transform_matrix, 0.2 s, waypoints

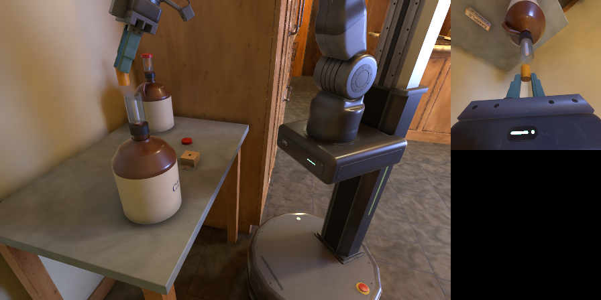R 621 -35 365, 46 8 -89, -17 98 0, 21. Camera 631 510 460, -34 -80 -50, -92 39 0
matrix: -0.873 -0.173 0.456 0.621 -0.154 0.985 0.079 -0.035 -0.463 -0.002 -0.886 0.365; gripper: 0.021

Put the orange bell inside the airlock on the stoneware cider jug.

matrix: -0.886 -0.034 0.462 0.609 -0.031 0.999 0.014 -0.030 -0.463 -0.002 -0.887 0.360; gripper: 0.017
